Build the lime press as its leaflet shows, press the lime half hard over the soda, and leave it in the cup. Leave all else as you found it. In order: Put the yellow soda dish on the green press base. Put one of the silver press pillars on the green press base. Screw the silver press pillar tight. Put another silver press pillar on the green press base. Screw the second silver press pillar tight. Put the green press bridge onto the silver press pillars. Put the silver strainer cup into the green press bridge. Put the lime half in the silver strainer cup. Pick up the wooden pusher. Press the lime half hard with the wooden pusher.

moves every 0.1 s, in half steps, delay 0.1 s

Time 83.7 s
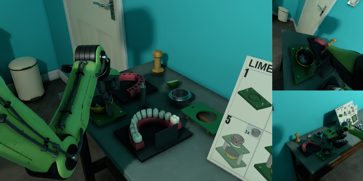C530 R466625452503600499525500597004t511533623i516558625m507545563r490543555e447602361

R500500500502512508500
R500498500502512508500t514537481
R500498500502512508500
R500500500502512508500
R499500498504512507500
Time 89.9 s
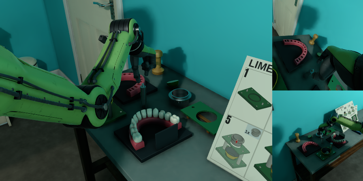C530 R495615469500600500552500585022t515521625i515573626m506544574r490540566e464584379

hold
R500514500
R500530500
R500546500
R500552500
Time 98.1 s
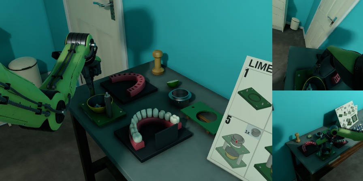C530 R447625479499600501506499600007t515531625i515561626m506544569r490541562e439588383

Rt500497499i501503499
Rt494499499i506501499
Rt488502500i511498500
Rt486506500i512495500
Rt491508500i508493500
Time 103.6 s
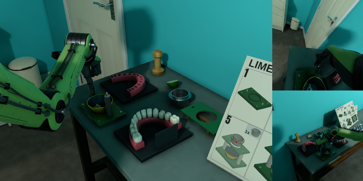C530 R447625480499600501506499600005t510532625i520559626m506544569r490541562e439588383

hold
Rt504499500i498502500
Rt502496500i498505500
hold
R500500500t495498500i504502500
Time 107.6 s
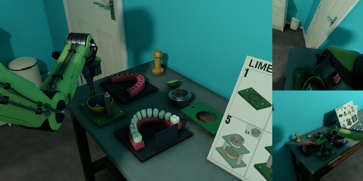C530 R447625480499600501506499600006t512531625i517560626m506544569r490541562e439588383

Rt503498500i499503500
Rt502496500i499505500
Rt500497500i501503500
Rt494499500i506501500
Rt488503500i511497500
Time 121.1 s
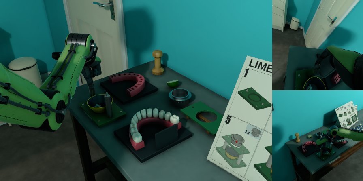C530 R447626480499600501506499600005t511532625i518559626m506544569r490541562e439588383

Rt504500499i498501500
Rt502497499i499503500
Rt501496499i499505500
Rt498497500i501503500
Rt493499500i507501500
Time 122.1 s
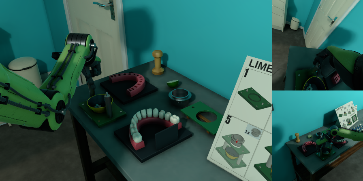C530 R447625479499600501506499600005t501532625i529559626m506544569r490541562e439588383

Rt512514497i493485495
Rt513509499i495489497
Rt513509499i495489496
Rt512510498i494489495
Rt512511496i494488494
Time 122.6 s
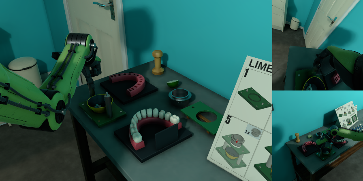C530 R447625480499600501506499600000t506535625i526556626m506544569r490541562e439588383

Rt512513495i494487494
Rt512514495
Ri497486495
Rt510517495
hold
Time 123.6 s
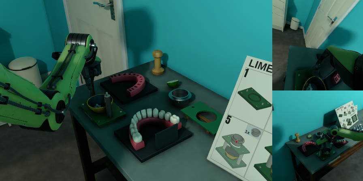C530 R447625479499600501506499600011t516528624i515564626m507544569r490541562e439588383

Rt486506500i513495499
Rt490508500i509493499
Rt498509500i502491499
Rt508512499i496488497
Rt512514498i493485496
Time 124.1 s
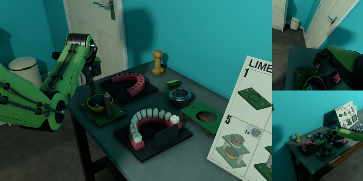C530 R447626479499600501506499600002t501534625i528558625m506544569r490541562e439588383

Rt513508499i494489497
Ri495489496
Rt512509498i495489495
Rt512511497
Rt513512496i495488494
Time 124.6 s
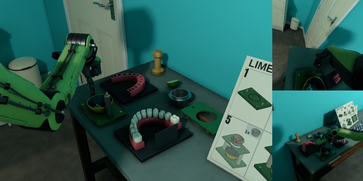C530 R447625480499600501506499600001t506535625i525557626m506544569r490541562e439588383

Rt512513495i495487494
Rt512514495
Rt511516495
Ri500485495
Rt504499499i498501500
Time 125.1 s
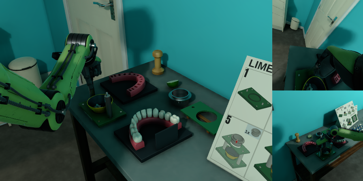C530 R447626479499600501506499600006t513531625i517560626m506544569r490541562e439588383

Rt503496499i498504500
Rt502496500i499505500
Rt497497500i502503500
Rt491500500i508500500
Rt486504500i512496500
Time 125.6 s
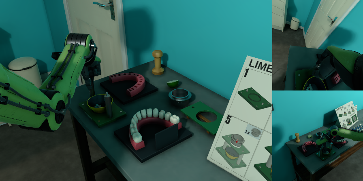C530 R447626479499600501506499600012t516527625i516565626m507544569r490541562e439588383

Rt487507500i511494500
Rt494509500i505492499
Rt505512499i498489498
Rt511514498i493485496
Rt514509499i494489496
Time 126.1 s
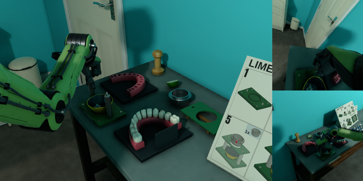C530 R447626479499600501506499600000t502536625i528556625m506544569r490541562e439588383

hold
Rt513509498i495489495
hold
Rt513511496i495488495
Rt512513495i495487494
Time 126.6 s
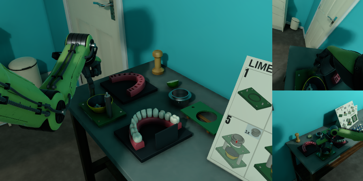C530 R447625479499600501506499600002t506534625i524558626m506544569r490541562e439588383

Rt511514495i495487494
Rt511515495
Ri499485495
Rt504500499i498500500
Rt502498499i498503500
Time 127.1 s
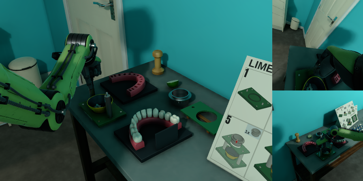C530 R447626479499600501506499600006t514531625i517560626m506544569r490541562e439588383

Rt502496500i499504500
Rt499497500i500503500
Rt494499500i506501500
Rt488502500i511498500
Rt486506500i513495500
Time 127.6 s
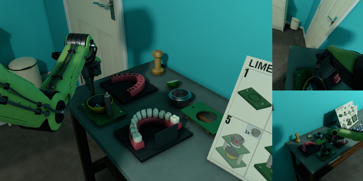C530 R447626479499600501506499600012t514527625i517564626m507544569r490541562e439588383

Rt491508500i508493499
R500500500t500510499i501491498
Rt509513498i495487496
Rt512514498i493485496
Rt513508499i494489497
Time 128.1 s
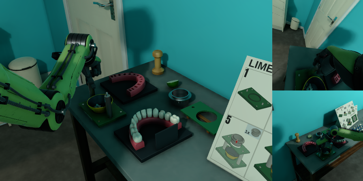C530 R447626479499600501506499600000t503537624i528556625m506544569r490541562e439588383

hold
Rt513509498i495489495
Rt513511497i495489495
Rt513513496i495488494
Rt513514495i495487494
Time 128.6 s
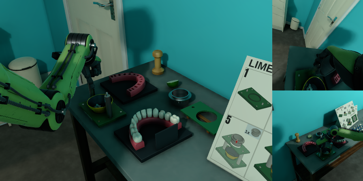C530 R447625480499600501506499600002t506534625i524557626m506544569r490541562e439588383

Ri495486494
hold
Rt510517495
Rt505499500i499502500
Rt505496500i499505500
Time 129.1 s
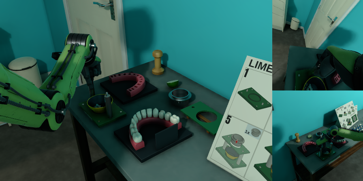C530 R447626480499600501506499600006t511531625i516560626m507544569r490541562e439588383

Rt504495500i499505500
Rt498497500i504503500
Rt490501500i509499500
Rt487505500i513495500
Rt488507500i511494500
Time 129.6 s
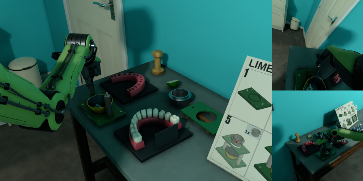C530 R447626479499600501506499600013t511527625i519565626m507544569r490541562e439588383

Rt497509499i504492499
Rt506512498i496488497
Rt512515497i493485495
R500500500t513509499i494489496
hold
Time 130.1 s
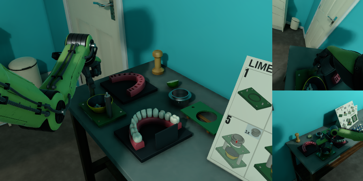C530 R447626479499600501506499600000t504537624i527555625m506544569r490541562e439588383

Rt512509498i494489496
Rt513510497i494489495
Rt514511497
Rt514512496i495488495
Rt515513496
Rt516514496i497487495
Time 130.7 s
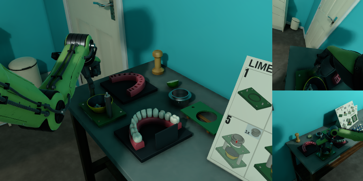C530 R447626480499600501506499600001t504535624i521557626m506544569r490541562e439588383

Rt516515496
Rt512498501i496503500
Rt513495501i497506500
Rt511495500i497507500
Rt502497500i501504500
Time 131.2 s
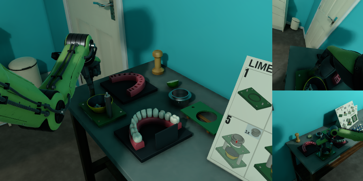C530 R447626479499600501506499600008t512530625i516562626m506544569r490541562e439588383

Rt493499500i507501500
Rt487503500i512496500
Rt486507500i512493500
Rt493508500i507492500
Rt502511499i499490498
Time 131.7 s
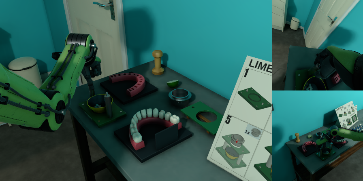C530 R447626479499600501506499600008t504530625i527562626m506544569r490541562e439588383

Rt510514498i493486496
Rt512514498i493485495
Rt512508499i494489496
Rt513508499
Rt513509498i494489495
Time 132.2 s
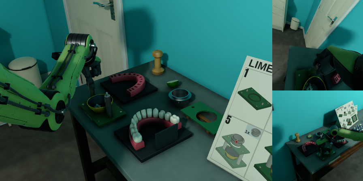C530 R447626479499600501506499600000t504537625i526556626m506544569r490541562e439588383

Rt514510497
Rt515511496i495488494
Rt516512496
Ri496487494
Rt516513496i497487495
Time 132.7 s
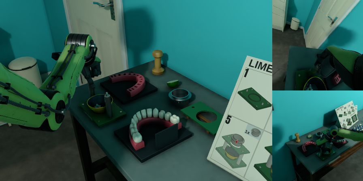C530 R447626480499600501506499600000t503535623i520558626m506544569r490541562e439588383

hold
Rt511508498i500490497
Rt509498500i500500499
Rt508491501i499506500
Ri499506500
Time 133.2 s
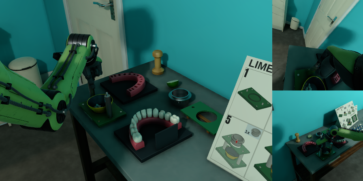C530 R448626480499600501506499600004t508533623i516560626m507544569r490541562e439588383

hold
Ri500502500
Rt499499500
Rt500501500
R500500500t500501500m500500502r500499502
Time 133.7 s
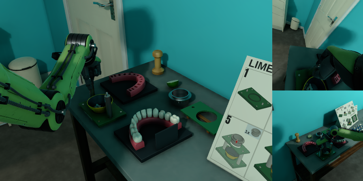C530 R447626479499600501506499600013t515527624i515565626m507544569r490541562e439588383

Ri500501500m500499504r500499504
hold
Rt500498500i500503500m500500503
R500500500i500502500
hold
R500502500t500499500
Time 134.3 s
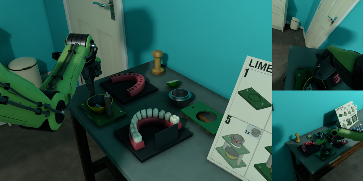C530 R447626479499600501506499600015t515526624i515568626m507544574r490540566e439588383

hold
R500502500
hold
R500502500
hold
R500502500
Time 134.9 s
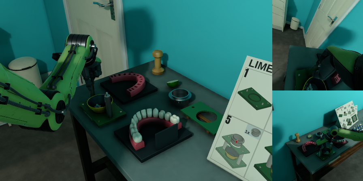C530 R447626479499600501506499600015t515526624i515568626m507544574r490540566e439588383

hold
R499502498
hold
hold
R498502501
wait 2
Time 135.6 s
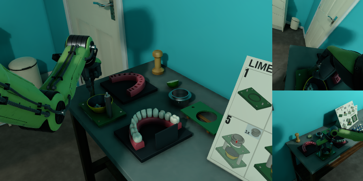C530 R447627479499600501506499600015t515526624i515568626m507544574r490540566e439588383

hold
R500498500
R500496500m499500501
hold
R500496500
R500494500
hold
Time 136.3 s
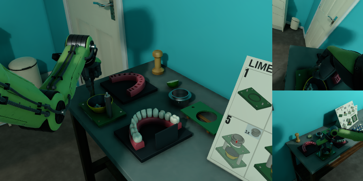C530 R447626479499600501506499600015t515526624i515568626m506544575r490540566e439588383

hold
hold
Rt500504500i500494500
hold
Rt500504500i500494500
Rt500504500i500494500
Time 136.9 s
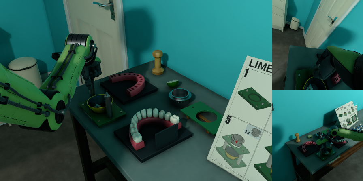C530 R447626479499600501506499600011t515528624i516564626m506544575r490540566e439588383

Rt500499500i501494500
Rt500502500i500496499m500500499
Rt500507498i501491497m501500497r500500498
R502500499t501513496i502486494r500500497
Rt501514496m500500497
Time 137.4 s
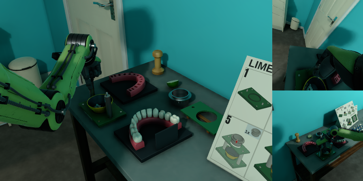C530 R447626480499600501506499600008t515530624i515560626m506544573r490541565e439588383

Rt501515496i502485495m500500497r500500497
Rm500500497r500500497
Rm500500497
Ri503485495m500500497r500500497
hold
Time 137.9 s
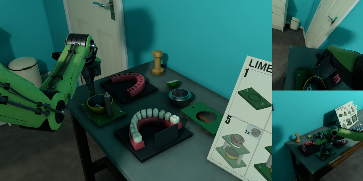C530 R447626480499600501506499600007t515531624i515560626m506544569r490541561e439588383

Rm500500497r500501497
hold
Rm500500497r500501498
hold
Rm500501497r500501499
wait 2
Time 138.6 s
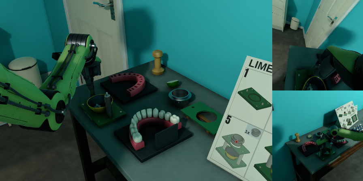C530 R447626479499600501506499600007t515531624i517560626m507545564r490542557e439588383

R498500501498494497500t500507498i500492497m500500501
R497500499497486490500t499500500i500499500m500499501
R497498499498482488500t500499500i500502500
R497500499499482489500t500497500i501503500
R497500499499480487500t500496500i500503500
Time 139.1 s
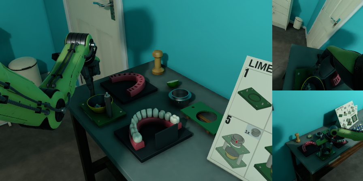C530 R447626479504600500498500600009t515529624i516562626m507545563r490543556e439587384

R497500499501478486500t500494500i500507500m500500502r500499503
R496500500504474482500t500497500i499506500m500500506r500499505
R495502498504474482500t500499500i499504499m500499507r500498506
R496500497504476482500m500499507r500499505
R496500497503480485500i499500500m500500505r500499504
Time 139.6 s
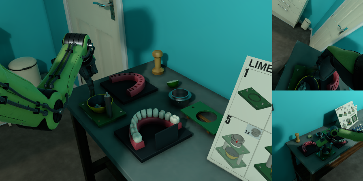C530 R447626479518598504478500598017t515524624i516569626m507544569r490541561e437587383

R497500499503488489500m500500502r500500503
Rm499500502r500500502
R500502500500500500500i500499500m499500503
hold
Rt500504500i500494500
Rt500505500m500501501
